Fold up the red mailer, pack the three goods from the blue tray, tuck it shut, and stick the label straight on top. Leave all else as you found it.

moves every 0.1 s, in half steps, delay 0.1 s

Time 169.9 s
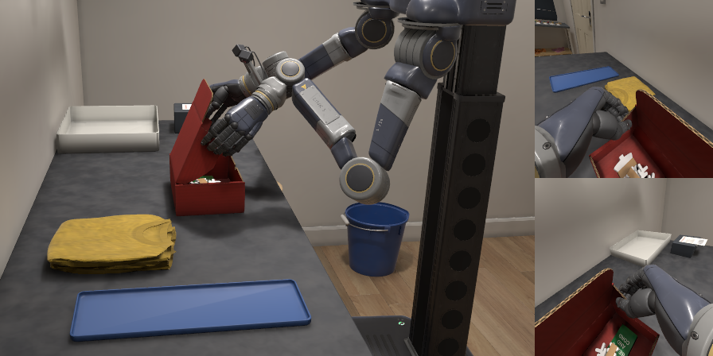C520 R463606649437568463445495583000t517541623i522557627m504553625r488551620l473551609e516596718 L474606596427568509516504599000t517459623i522444626m504448625r488449620l472449609e561619576

R530556501501492506500e528522527 L529554509497510506500
R526552505501488506500i498484493e531522532 L525550507497512506500e611530548
R520540504501488504500e526516527 L519538507497512506500
R512528502502492502500t498515494m501498499e515508519 L511526506497508504500i498516493
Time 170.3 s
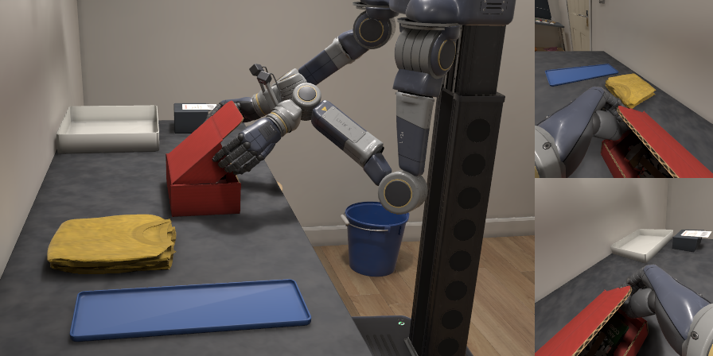C520 R468615650435563459441492580000t516540624i523555626m504551624r488551620l473551609e522600724 L479615597424564511521508597000t517460624i522444626m504448625r488449620l472449609e584626586

R506518499 L505514505498506500500
hold
Lt498482493i498514494m500502499
Rt497516493i497486494m499500500 L501504506
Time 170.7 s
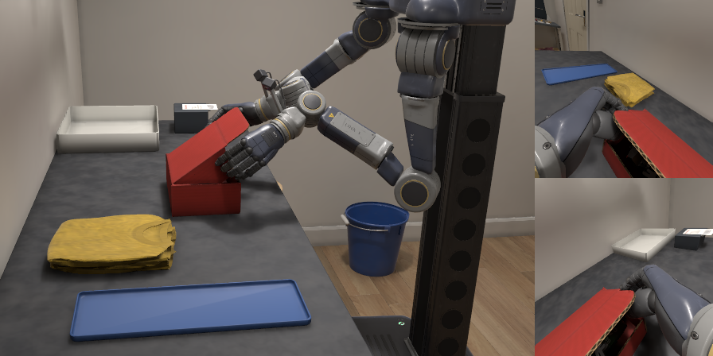C520 R468616650434562458440491580000t516539624i523555626m505551624r488551620l473551609e523600725 L480617597423563512522508597000t517460624i522445626m505449624r488449620l472449609e589626592

Rt498512495i498490496 Lt498484494i498513495m500501500r500499501
Rt499504499i500496499m500499500 Lt498488496i498511496m500501500
Rt500499500i501501500m501500500r500501500l500501500 Lt497490496i499510496m499500500
Rt500498500i501502500m501502500r500503500l500502500 Lt497492497
R502506498t500497500i501503500m500504500r500504500l500504500 Lt498493498i500509497
Rt500496500i501503500m500505500r500505500l500505500 Lt497494498m501500500
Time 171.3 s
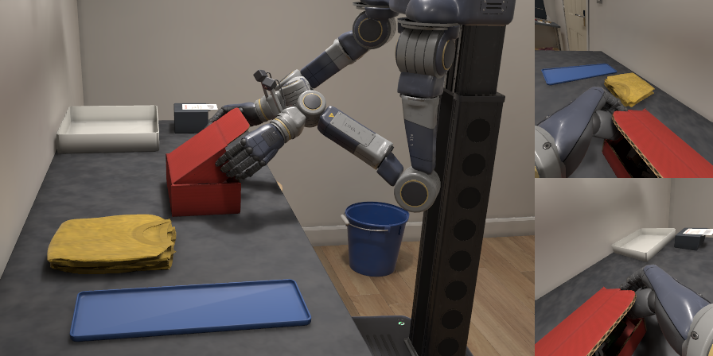C520 R469617650435563458440491580003t516538624i523558626m505553624r488553620l473552609e523600726 L480617597423563512522508597000t516461624i521444626m503448625r488448621l472449609e589626592

Rt499492500i500507499m500510500r500510501l500510500 Lt497494498i499508497m501499500
Ri499507499m500509501r500509501 Lt498494498m500501499
Rr500507501l500507500 Lt498495498
Ri498501500l499506500 Li499507498m500501500
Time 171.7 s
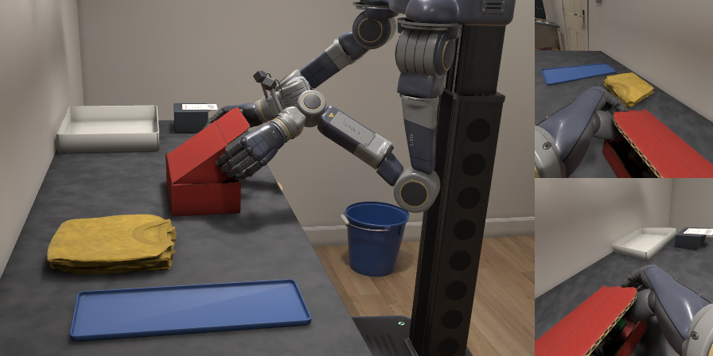C520 R469617650436564458440491579019t516530624i523566625m505563625r488563621l473562609e523600725 L480617597424563512523508597000t516462625i521445625m504448624r488448621l472449609e588626592

Ri499499500
R509496504i499498500m499501500
R519492507l500501500
R532488512500498500500
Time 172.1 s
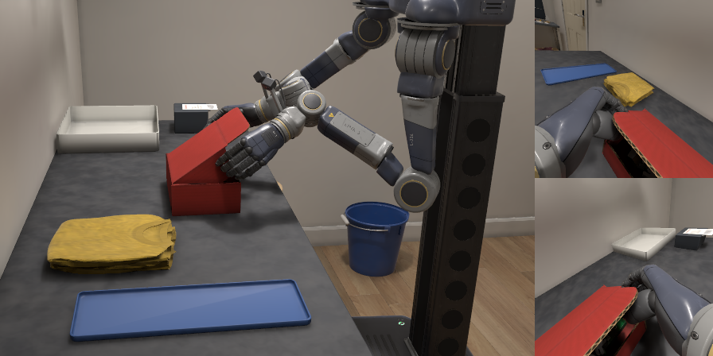C520 R470617651436564458440491579021t515529624i521565625m504564625r488565621l472567609e524601726 L480617597424563513523508597000t515462624i521445626m504449625r488448621l472449609e588626592

R541484520500496498500t500498500i500501500m500502500r500502500l500501500 Li500506498
R534476528505488493500e520498538
R520470538512476488500t500497500i500503500m500503500r500503500l500503500e516478560
R504466545517464483500e513452584
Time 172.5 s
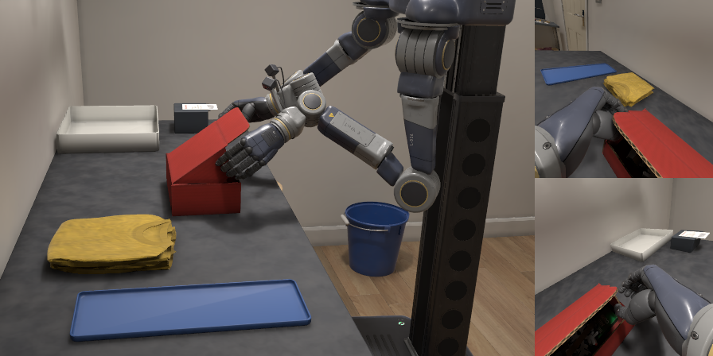C520 R477613655441568455434492574023t515527624i521566625m504566625r488567621l472568609e527599735 L480617597424563513523508597000t516462624i521445626m504449625r488448621l472449609e588627592

R494462548520456479500t500496500i500504500m500503500r500504500l500504500e516432592
R493456537524452482500e512424581
R496452522526452488500t500496500i500503500m500503500r500503500l500504500e502420559
R505446495529452497500t500498500r500502500e481420529
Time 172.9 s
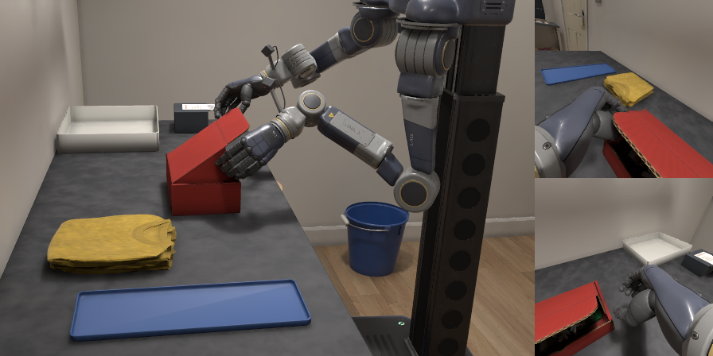C520 R477606664464580452414492551030t515524624i521570625m504569625r488570621l472572609e530587749 L480617597424564513523508597000t516462624i521445626m504449625r488448621l472449609e588627592

R511440473530454503500t500497500i500503500m500503500r500503500l500503500e464422508
R516436458531454508500e453420490
R519434453532454512500t500497500i500503500m500503500r500503500l500503500e453422479
R519436451532454514500e458426474
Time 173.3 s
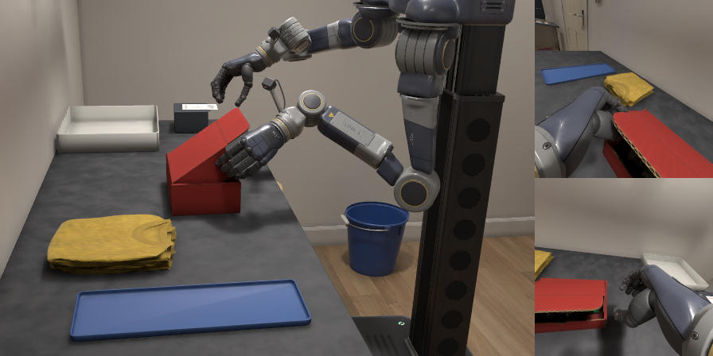C520 R480591659479591464402482510037t515521624i521573625m504573625r488574621l472575609e520565751 L480617597424564513523508597000t516462624i521445626m504449625r488448621l472449609e588626592

R516444446530454514500t500496500i500504500m500504500r500504500l501504500e461430467
R503470427525458517500r500503500e458448452
R488498408521462518500t500496500i500504500m500504500r500504500l500503500e453472433
R479518399517466517500t500497500m500503500l500503500e455490425
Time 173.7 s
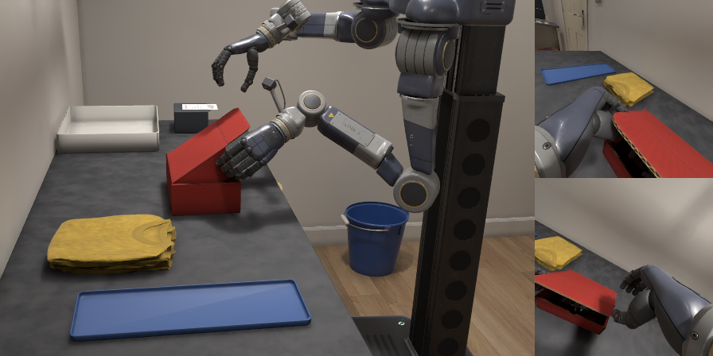C520 R481582645478595478408472472045t515517624i521577625m504577625r488578621l473580609e510553740 L480617598424564513523508597000t516462624i521445626m504449625r488448621l472449609e589626592

R477526400513472517500t500497500i500503500m500503500r500503500l500503500e460500426
R481522425510480514500e473504444
R490514455504488509500e486504463
R497508481501494504500
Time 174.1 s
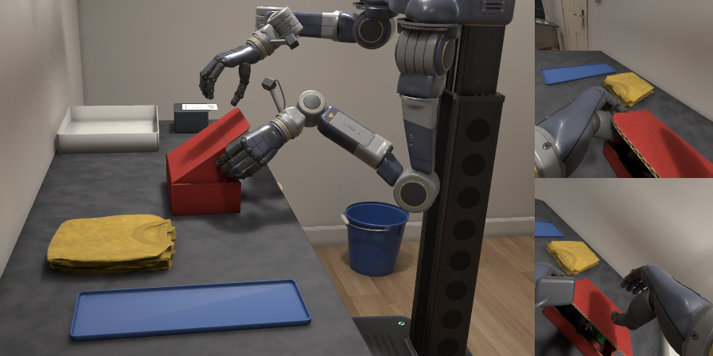C520 R476587627472594482418467453051t515514624i521580625m504580625r488581621l473583609e505553728 L480617597424564513523508597000t516463625i521446626m504449625r488448621l472449609e588627592

R499502496
hold
hold
hold
hold
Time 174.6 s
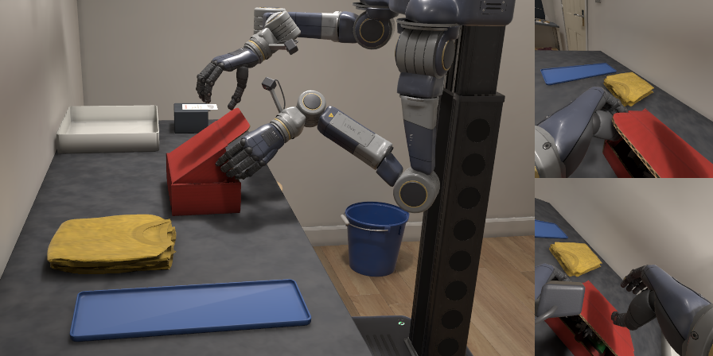C520 R476588625471594482420466451051t515514624i521580625m504580625r488581621l473583609e504553726 L480617597424564513523508597000t516463625i521446626m504449625r488448621l472449609e588627592

R506504503t500499500i500501500m500501500r500501500l500501500
R508510503t500496500i500503500m500503500r500503500l500503500
R511518506
R515524507t500496500i500503500m500503500r500503500l500503500
R513520504t500497500i500503500m500503500r500503500
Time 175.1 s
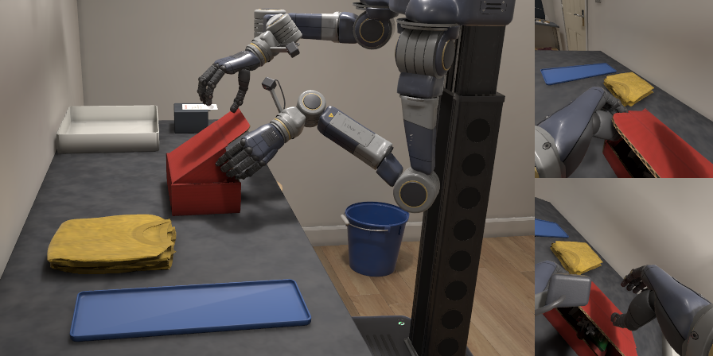C520 R477591626471594482420466451057t515510624i521583625m504583625r488584621l472586609e504556727 L480617597424564513523508597000t516463625i521446626m504449625r488448621l472449609e588627592

R508514501t500497500i500503500m500503500r500503500l500503500
R504508501
R502504500 Lt498496499i500504499
R502502500t501497500 Lt499498500i500501500
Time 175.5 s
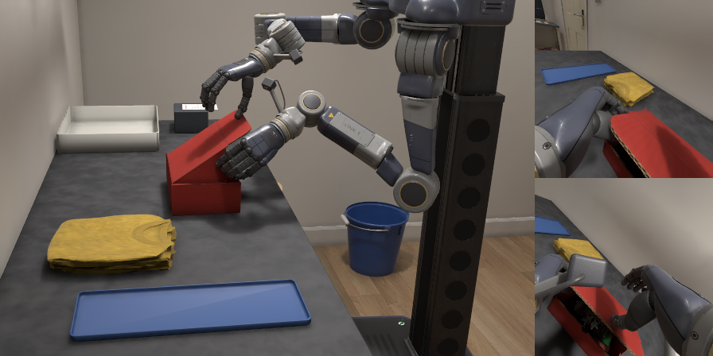C520 R479594626471594482420466451062t515509624i521586625m504586625r487587621l472589609e504557727 L480617597424564513523508597000t515463625i521446626m504449625r488448621l472449609e588627592

Lt500501500i500499500m500499500r500499500l500499500
Lt500502500i500498500m500497500r500497500l500497500
Lt500503499i500497499m500496500r500496500l500496500
Lt500504500i500496500m500495500r500495500l500495500
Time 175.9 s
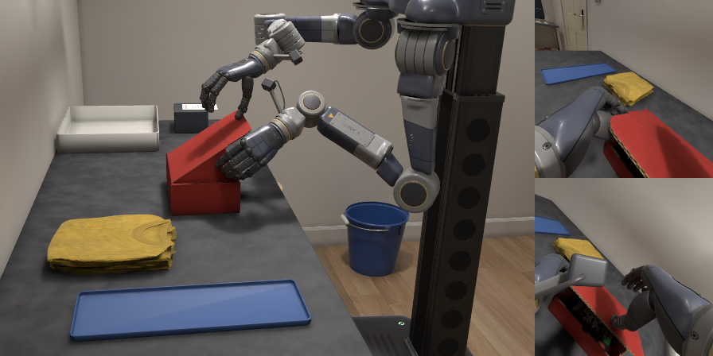C520 R478594626471594482420466451063t515508624i521586625m504586625r487587621l472589609e505557727 L480617598424564513524508597005t515465625i521443626m504446624r488445621l472447609e588627592

Rt501497500 Lt500509500i500491500m500490501r500491500l500488500
Lt500509500i500493500m500491501r500491500l500491500
Rt501496501 Lt500508499l500493500
Ll500495500
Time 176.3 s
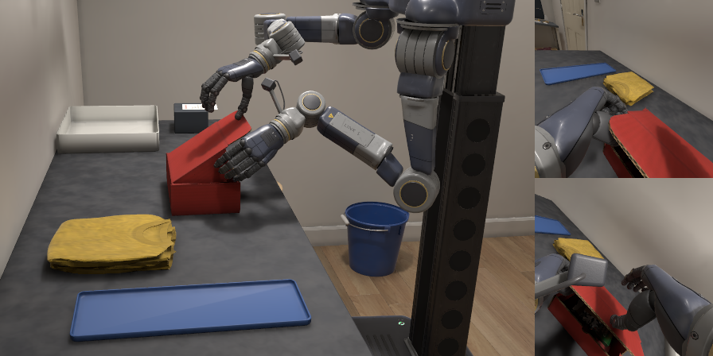C520 R478594626471594482420466451063t515508624i521586625m504586625r487587621l472589609e505557727 L480617597424564513524508597023t515474624i521435625m504436625r488435621l472436609e588627592

Rt501495500i500501500m500501500r500501500l500501500 Lm500499500
Rt501495500 L510498500t499500500
Rt501493499i500503500m500504500r500503500l500502499 L518494501t500499500
R502500498 L530490501t500498500
